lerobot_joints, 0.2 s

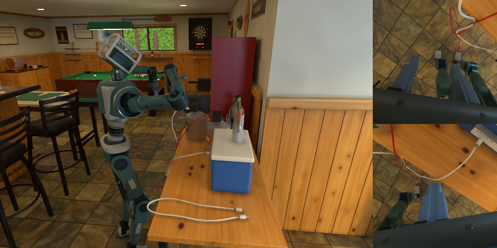R joints 104 56 -68 128 105 -104 63, 352 -195 1226, 24 5 -97, 20 -98 0, 0. L joints 128 64 -109 129 107 -89 56, 351 239 1161, 10 -1 -100, -10 -99 0, 50. Torso joints 486. Base. Camera -208 -1473 1605, 41 84 -36, 90 -44 -1
{"right_j1.pos": 104.3, "right_j2.pos": 56.0, "right_j3.pos": -68.1, "right_j4.pos": 128.3, "right_j5.pos": 104.9, "right_j6.pos": -104.3, "right_j7.pos": 63.4, "right_grip.pos": 0, "left_j1.pos": 128.0, "left_j2.pos": 63.6, "left_j3.pos": -109.3, "left_j4.pos": 128.6, "left_j5.pos": 107.3, "left_j6.pos": -88.8, "left_j7.pos": 56.5, "left_grip.pos": 45, "t1.pos": 485.6, "forward.pos": 0.0, "left.pos": 0.0, "turn_left.pos": 0.0}

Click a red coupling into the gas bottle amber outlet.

{"right_j1.pos": 104.3, "right_j2.pos": 55.9, "right_j3.pos": -68.0, "right_j4.pos": 128.4, "right_j5.pos": 105.0, "right_j6.pos": -104.3, "right_j7.pos": 63.5, "right_grip.pos": 0, "left_j1.pos": 128.1, "left_j2.pos": 63.8, "left_j3.pos": -109.3, "left_j4.pos": 128.8, "left_j5.pos": 107.3, "left_j6.pos": -88.9, "left_j7.pos": 56.5, "left_grip.pos": 45, "t1.pos": 485.6, "forward.pos": -1.2, "left.pos": 1.2, "turn_left.pos": -0.4}
